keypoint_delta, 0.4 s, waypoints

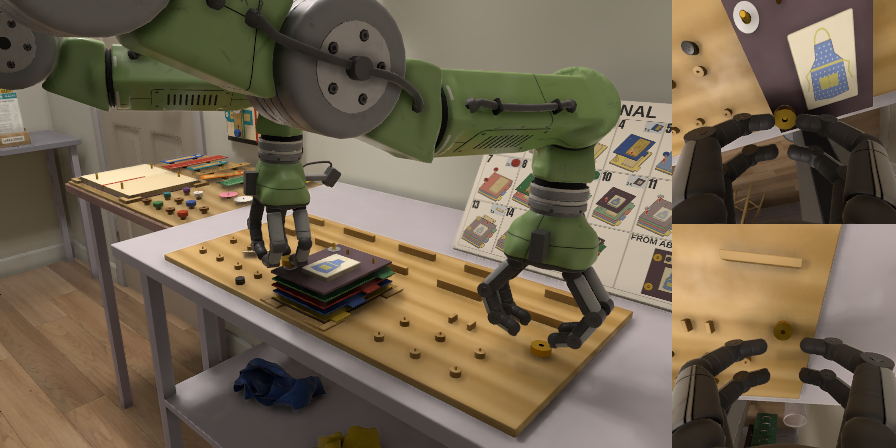R 225 339 567, -6 100 -7, 79 0 -61, 32, tips 18 -24 131, 18 24 131, -18 24 130, -18 -23 131. L -90 314 739, -8 100 -4, 42 0 -91, 19, tips 19 18 130, 18 -17 130, -18 -13 130, -18 12 130. Base. Camera 1183, -1 33 94, 100 2 0

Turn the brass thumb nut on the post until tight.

R500500500496500503503500497t500500500i500500500m500500500r500500500 L501500507474501528523501501t500496498i500509497m500504498r500496498
